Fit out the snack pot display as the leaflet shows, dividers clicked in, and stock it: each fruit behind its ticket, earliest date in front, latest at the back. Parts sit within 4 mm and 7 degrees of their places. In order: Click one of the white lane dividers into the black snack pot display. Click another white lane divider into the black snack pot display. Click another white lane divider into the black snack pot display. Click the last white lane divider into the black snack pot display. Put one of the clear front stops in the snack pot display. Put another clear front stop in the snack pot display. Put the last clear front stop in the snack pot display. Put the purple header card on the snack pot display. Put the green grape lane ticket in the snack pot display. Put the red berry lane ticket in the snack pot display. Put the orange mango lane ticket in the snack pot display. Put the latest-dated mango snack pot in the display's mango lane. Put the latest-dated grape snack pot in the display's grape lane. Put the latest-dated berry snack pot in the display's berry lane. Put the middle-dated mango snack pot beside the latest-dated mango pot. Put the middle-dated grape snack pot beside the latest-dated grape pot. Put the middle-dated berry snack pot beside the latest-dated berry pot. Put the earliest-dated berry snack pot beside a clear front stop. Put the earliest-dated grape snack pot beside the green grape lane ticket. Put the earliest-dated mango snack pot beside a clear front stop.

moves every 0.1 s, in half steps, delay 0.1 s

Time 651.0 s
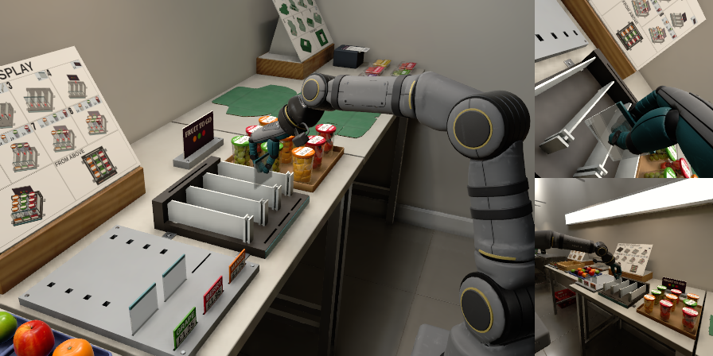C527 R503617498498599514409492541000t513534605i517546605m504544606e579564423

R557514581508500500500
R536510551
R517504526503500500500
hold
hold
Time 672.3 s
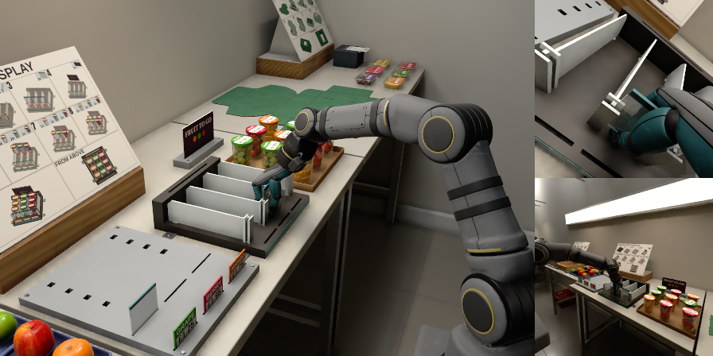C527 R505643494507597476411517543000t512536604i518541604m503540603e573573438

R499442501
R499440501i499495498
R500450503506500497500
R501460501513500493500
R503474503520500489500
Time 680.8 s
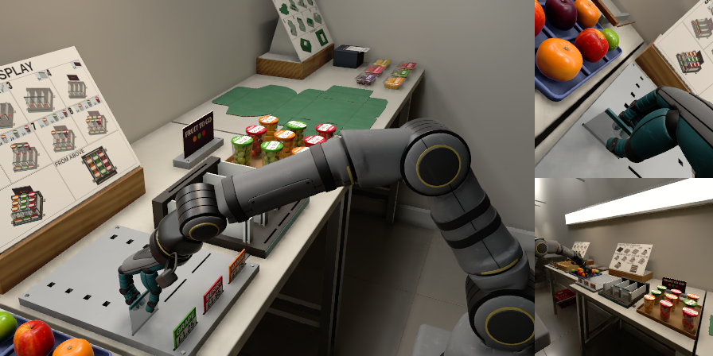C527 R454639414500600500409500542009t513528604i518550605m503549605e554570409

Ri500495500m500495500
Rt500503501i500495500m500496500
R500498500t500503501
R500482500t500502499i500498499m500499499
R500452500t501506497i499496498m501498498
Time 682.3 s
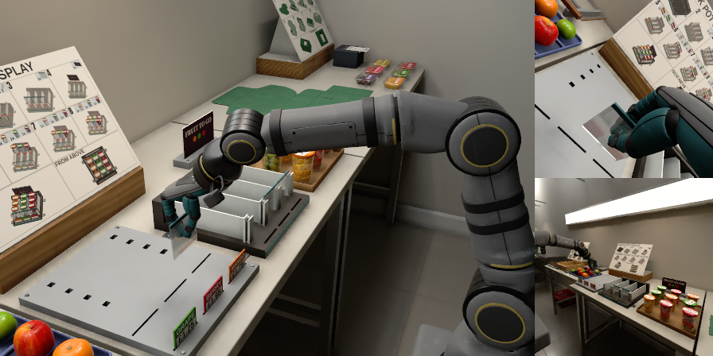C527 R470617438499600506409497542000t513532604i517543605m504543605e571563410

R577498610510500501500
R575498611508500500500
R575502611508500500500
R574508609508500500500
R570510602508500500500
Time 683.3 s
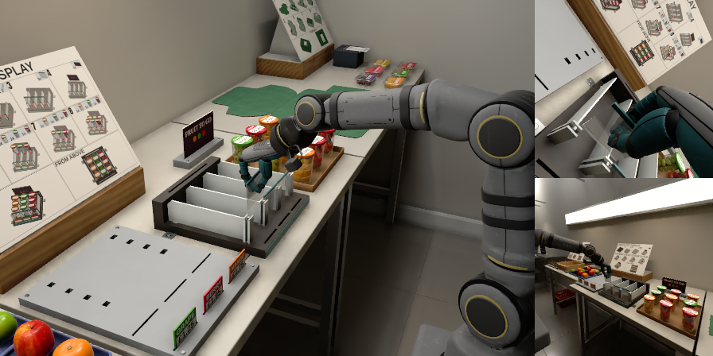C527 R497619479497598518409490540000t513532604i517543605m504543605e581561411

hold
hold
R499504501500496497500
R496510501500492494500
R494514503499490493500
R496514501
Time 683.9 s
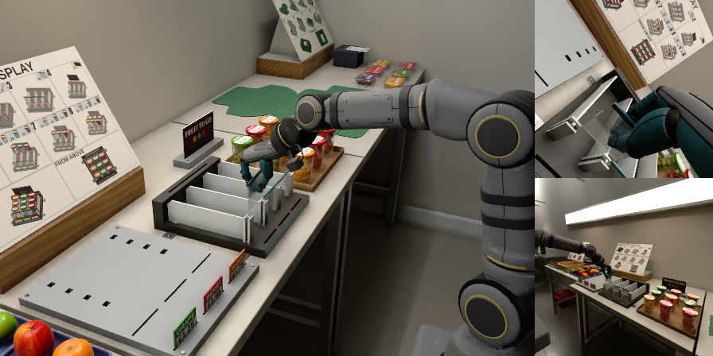C527 R498619479498598518408492539000t513532604i517543605m504543605e580561411

R499514501
R500512500
R499512499
R497510497
R499510496
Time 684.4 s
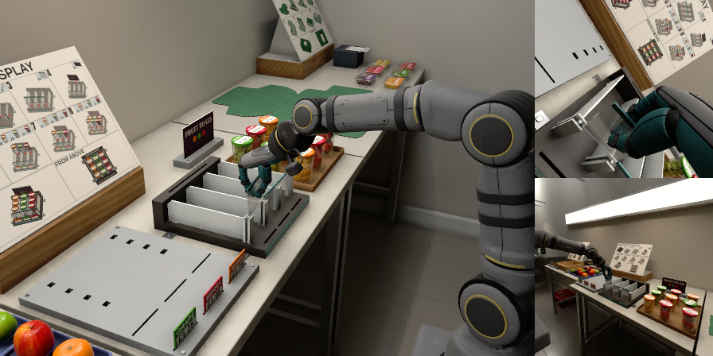C527 R497622479500599517407494536000t513532604i517543605m504543605e579562413

R500512500496500501500
R503512503489500506500
R503514506484500507500
R501512507484500507500
R501512507486500506500
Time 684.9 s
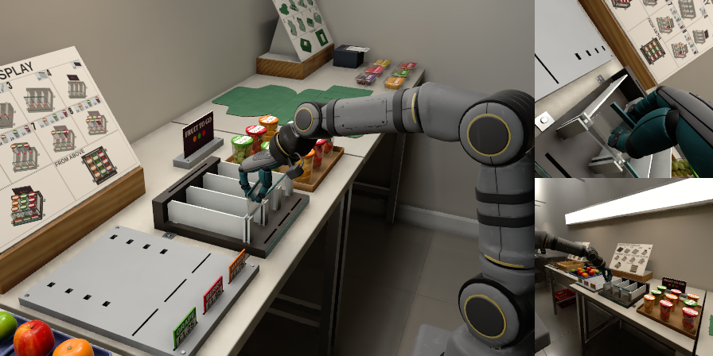C527 R497625479498599512407493536000t513532604i517543605m504543605e579562414

R501512507487500507500
R501512507489500506500
R501514504
R500514503
R500514500
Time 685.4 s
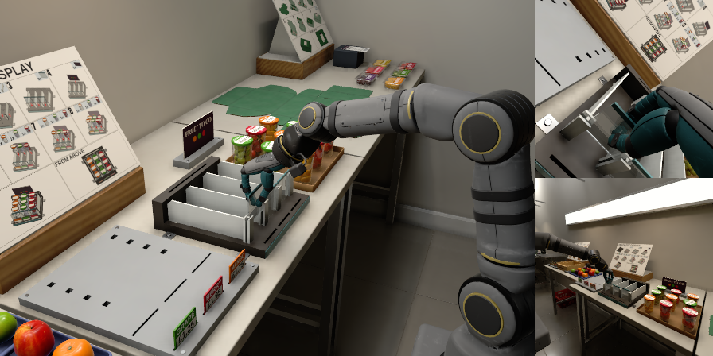C527 R497628480494600503407493537000t513532604i517543605m504543605e578563417

R500514500
R500514500
R500514500
R500514500
R500514503
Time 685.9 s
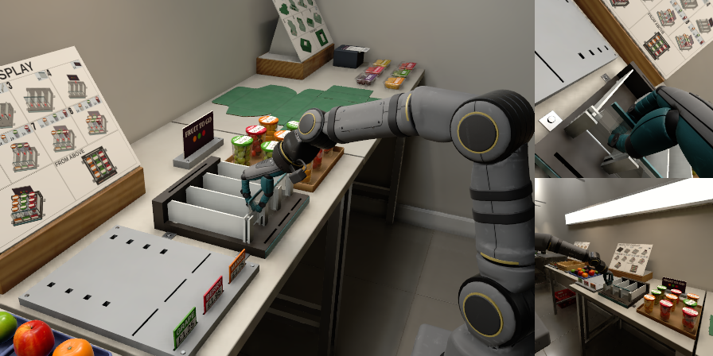C527 R498631480494600503407493537000t513532604i517543605m504543605e578563418

R500514503
R499514501t500510496i500495498
R500514500
R500514500
R500514500
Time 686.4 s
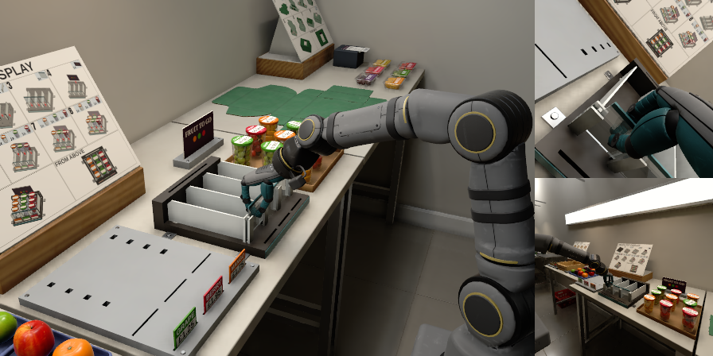C527 R497634480494600503407493537000t513532604i518543605m504543605e577563419

R500514500
hold
hold
R500502503
hold
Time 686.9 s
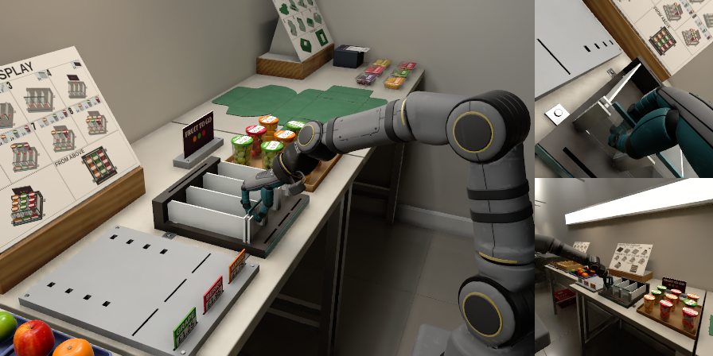C527 R498637480494600503407493537000t513532604i518543605m504543605e577563419

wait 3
R500500500t500505498i500497499m500498499
R500498500t500501500i500499500m500499500
Rt500499500i500501500m500501500
Rt500499500i500502500m500502500
Rt500498500i500503500m500503500
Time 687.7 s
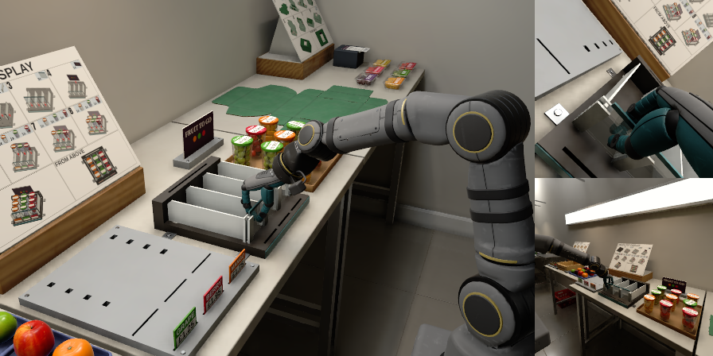C527 R498636480494600503407493537001t513531604i518544606m503544605e577563419

Rt500498500i500503500m500503500
Rt500494500i500508500m500509500
hold
R499492501t500497500
R499466501
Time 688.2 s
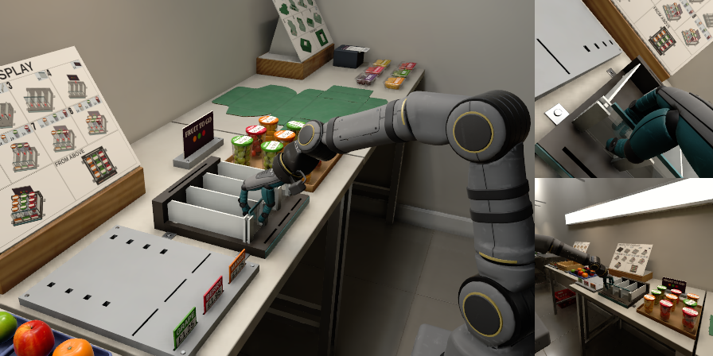C527 R498636480494600503407493537013t513526604i518552605m503552605e577563419

R503434503
R516408507497500497500
R537398514496500493500
R562406526494502486500
R585418537493504482500
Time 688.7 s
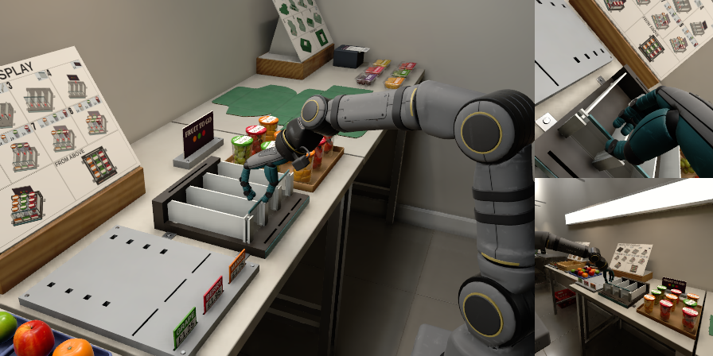C527 R500623481495600502407495537017t513525604i518554605m503554605e579562416

R597428542492506480500
R599434543492506480500
R587444537493506482500
R570456532493504484500
R544472519
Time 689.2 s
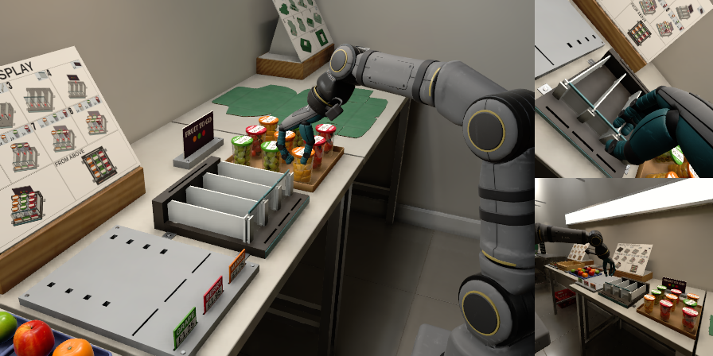C527 R520607489508600497409509540017t513525604i518554605m503554605e582562416

R521488510497502494500
R506496503
hold
hold
hold
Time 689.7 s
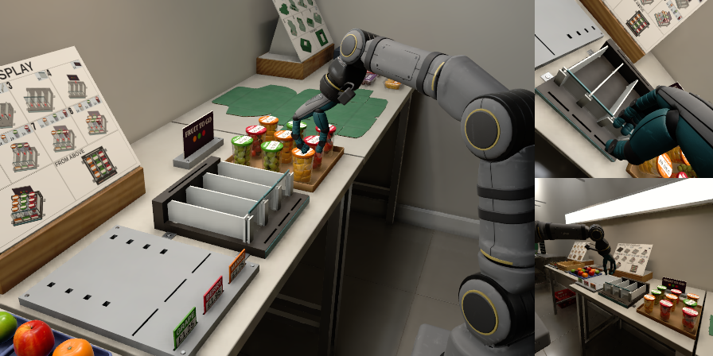C527 R525603491513599495410514542017t513525604i518554605m503554605e581562417

hold
R499502501
hold
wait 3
B502495500
B505487500
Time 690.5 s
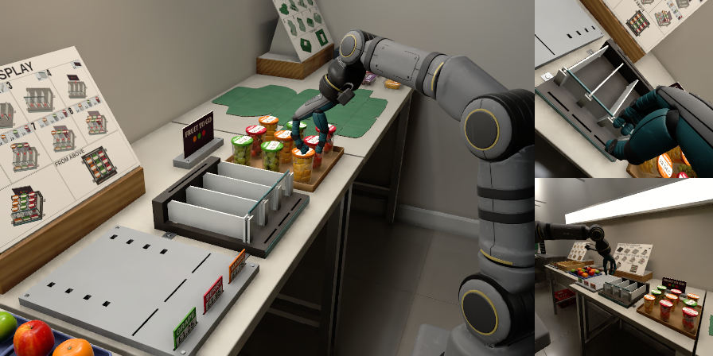C527 R525604491513599495410514542017t513525604i518554605m503554605e581562418

B508477500
B512468500
B515460500
B517454500
B519448500
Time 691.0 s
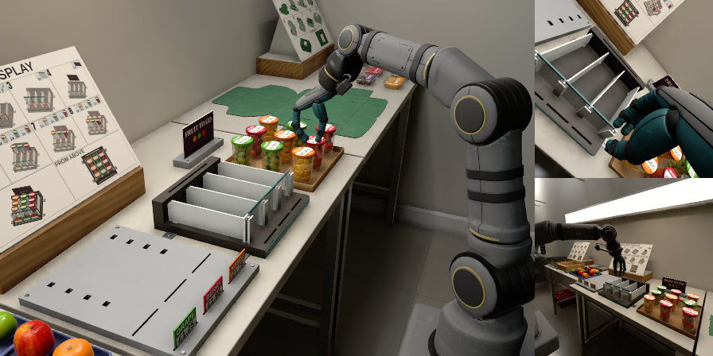C527 R527604508513599495410514542017t513525604i518554605m503554605e583562432

B521442500
B523438500
B524436499
R499500501 B524435499
B524434500
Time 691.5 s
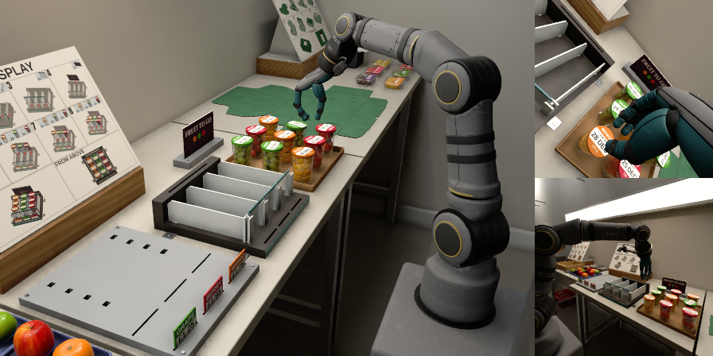C527 R530604543513599495410514542017t513525604i518554605m503554605e585562465

B524435500
B523438500
B521443500
B519448500
B517454499
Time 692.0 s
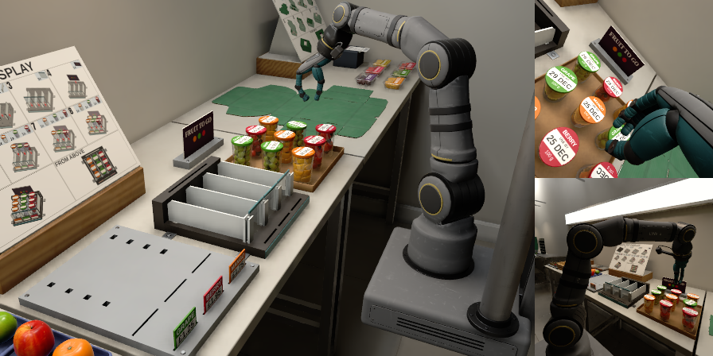C527 R533604578513599494410514542017t513525604i518554605m503554605e588562501

B515461499
B512469500
B508478500
B505487500
hold
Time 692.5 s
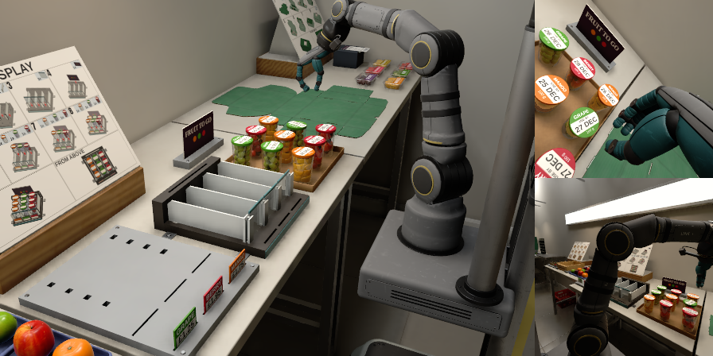C527 R534604597513599494410514542017t513525604i518554605m503554605e590562521

hold
hold
hold
R466506497501500504500
R432512491503500508500
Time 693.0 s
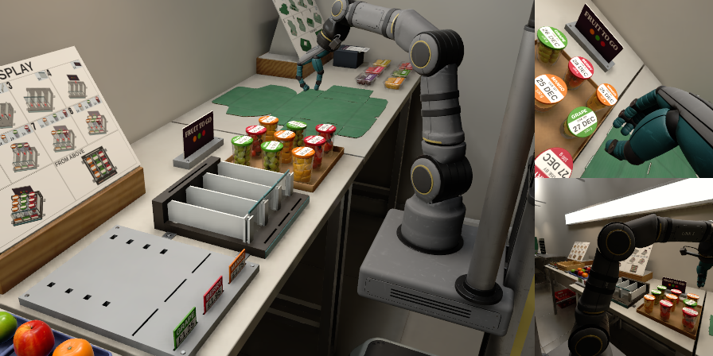C527 R534604597513599495410514542017t513525604i518554605m503554605e590562523

R395518485506498511500
R378520482507498513500
R369524481506498514500
R366524481507498516500
R363524481507498516500
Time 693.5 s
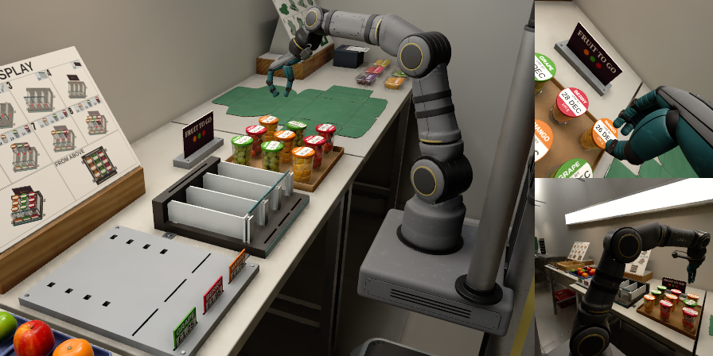C527 R511608594504600498409505541017t513525604i518554605m503554605e585564526

R363524481507498516500
R363524481507498516500
R364524480507498518500
R364524480507498518500
R366524481507500516500
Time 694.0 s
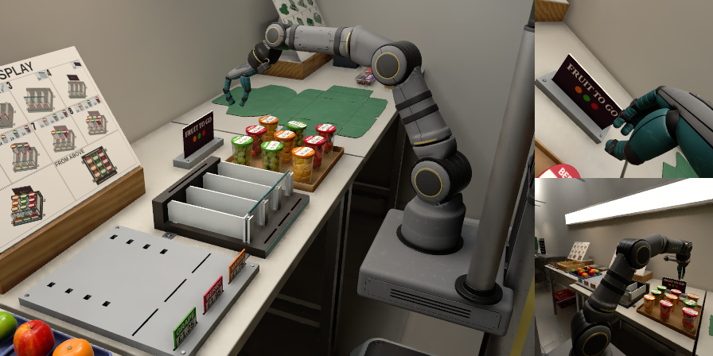C527 R481613589493600503409493540017t513525604i518554605m503554605e573570532

R380522484506500514500
R401518485506500511500
R439510493504500510500
R469504497
hold
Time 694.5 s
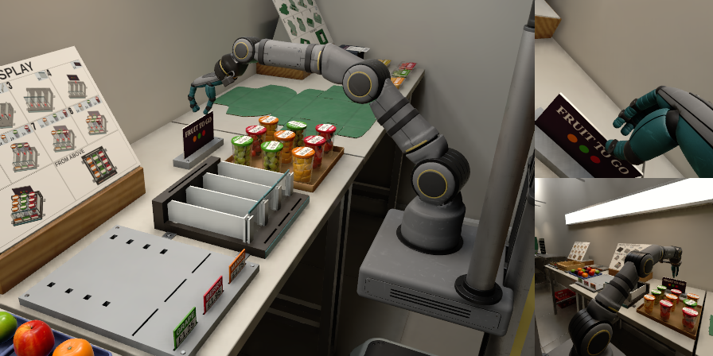C527 R459617586485599506409484539017t513525604i518554605m503554605e558581535

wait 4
R501498501
R503498503
hold
hold
hold
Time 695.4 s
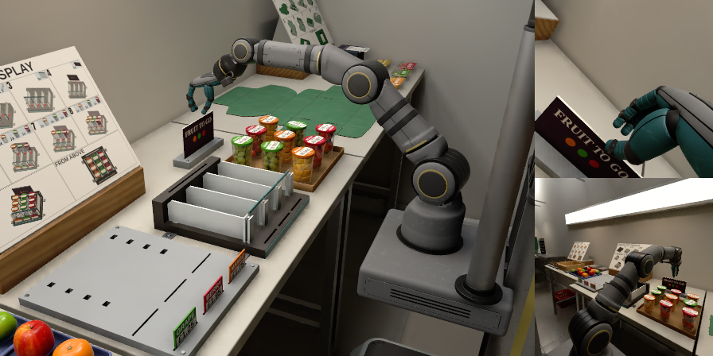C527 R459617587484599507410483539017t513525604i518554605m503554605e558582535

R496518501501502499500
R492540503501504499500
R492558503
R496562501t500502500i500497500m500497500
R500558500t500504500i500495500m500495500
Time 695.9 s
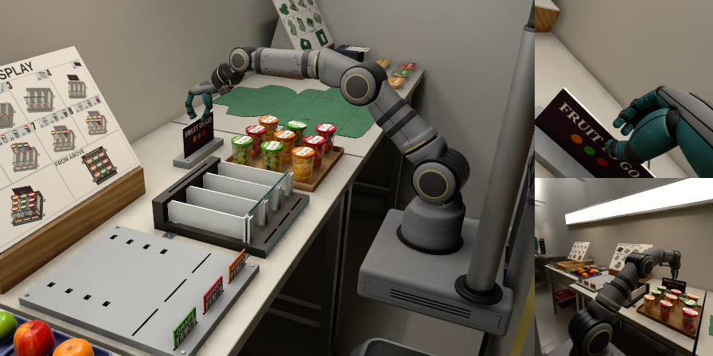C527 R458624587485599507410483541016t513525604i518554605m503554605e557583535

R500552500i500494500m500495500
R501534501t500504501i499494500m500495500
R501518501i499494500m500495500
Rt500504500i500494500m500495500
Rt500506500m500494500
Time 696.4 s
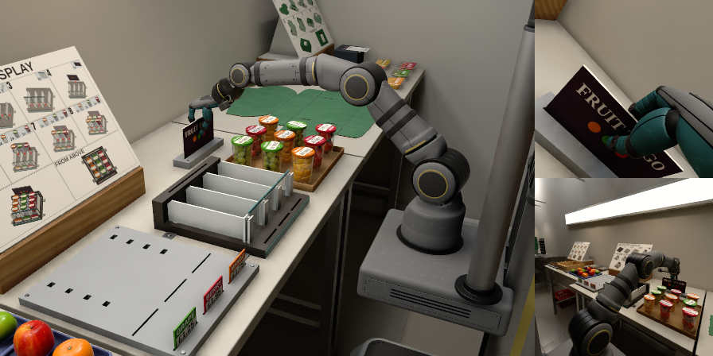C527 R458632587485599508410483541004t513530605i517545606m503546606e557583535

Rt500506500
R500494500t500505498i499496498m500499499
R501470499t501507497i499494498m500499498
R501440499
R506408492
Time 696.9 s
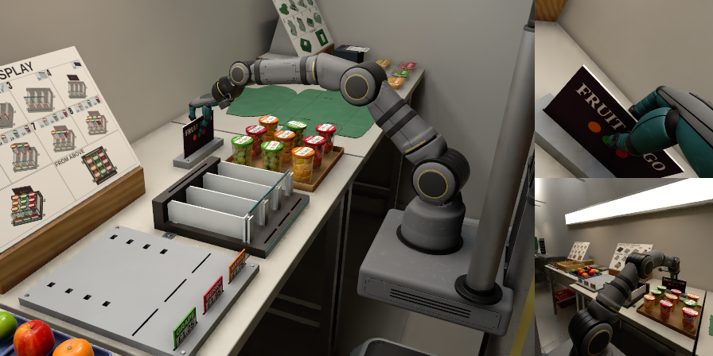C527 R458630587485599508410483541000t513532605i518544606m503544605e557583535

R507394479501500501500
R507400451504500504500
R507420419507500504500
R509452395508500506500
R509476381508502506500
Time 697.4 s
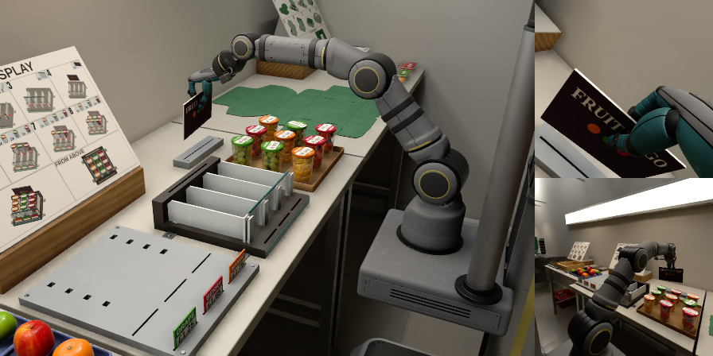C527 R459610577483598510411480540000t513531605i518543606m503544605e560577530

R511492374508502506500
R509498373511502506500
R509500373511500506500
R509500373511500506500
R511500374508500506500
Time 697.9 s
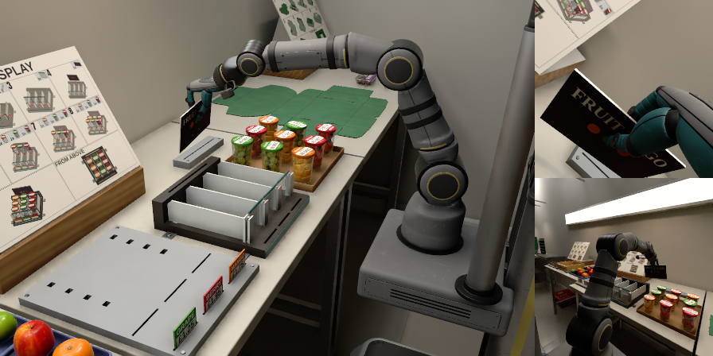C527 R461609550478596519412472539000t513531605i518542606m503544605e570567514

R510502374508502506500
R510508374508502506500
R508514377510502507500
R508516394508500506500
R507516414507500504500
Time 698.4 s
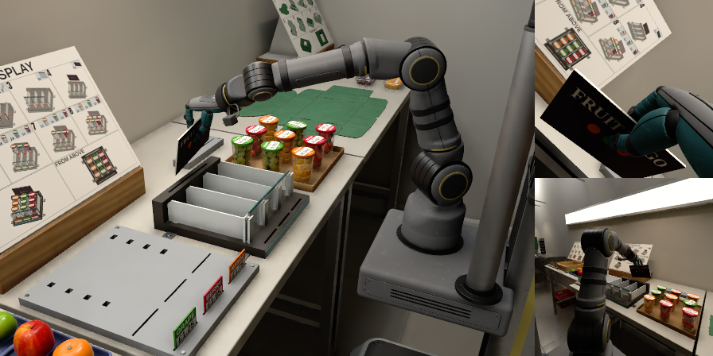C527 R463610523474593526414465538000t513531605i518542606m503544605e577564504

R504510448
hold
hold
hold
hold
R500502503496504501500
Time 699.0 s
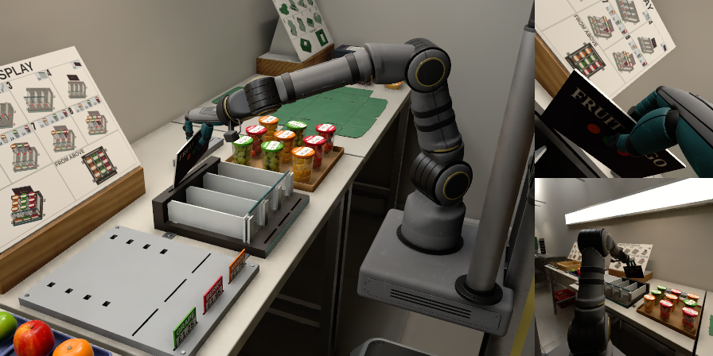C527 R464612514473592528415463537000t513531605i518542606m503544605e577563502

R500504503493508501500
R500506503492512503500
R500506503492510503500
R500506503493508501500
R500508503
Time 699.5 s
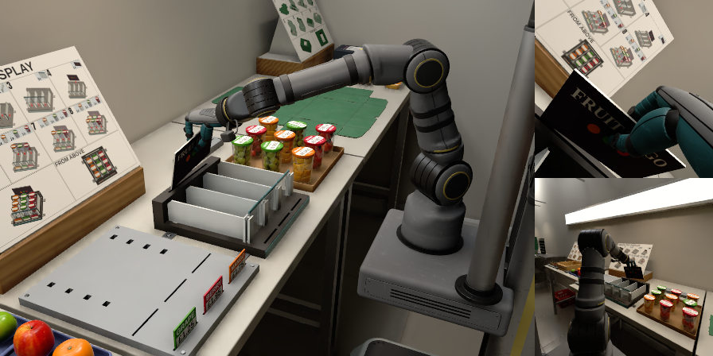C527 R464613514473593525417464543000t513531605i518542606m503544605e576564501

R500508503
R501506501
R503504500
R506502500
R503500500499500496500
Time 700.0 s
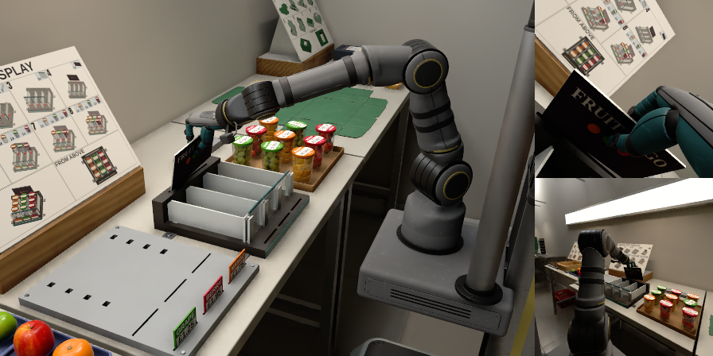C527 R464614514473593524418465545000t513531605i518542606m503544605e576564501

R499500501496500493500
R489500506493500484500
R480500508489500477500
R480500506490498482500
hold
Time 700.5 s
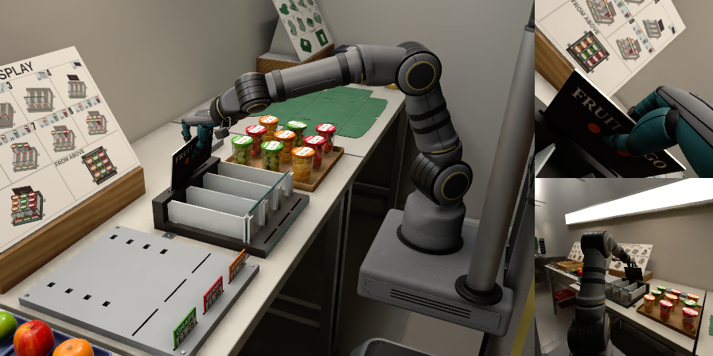C527 R462615515483596520415475547000t513531605i518542606m503544605e573565501

hold
hold
hold
R491508506489500489500
R483516508479498482500
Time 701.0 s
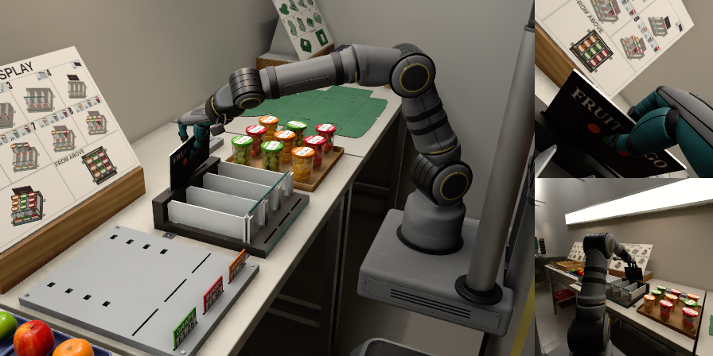C527 R461615515485597518414478546000t513531605i518542606m503544605e571566502

R482520513473496481500
R489518514475498489500
R499514516480498497500
R503512514486500503500
R504512510492500503500
